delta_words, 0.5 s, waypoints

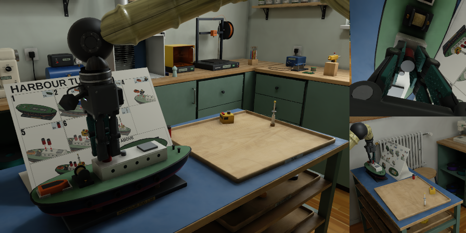R -155 264 582, 3 100 2, -60 0 80, 18. Camera 407, 0 31 95, 100 1 0

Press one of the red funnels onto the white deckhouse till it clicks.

R right 1 up 1 tipaway 0 open 18
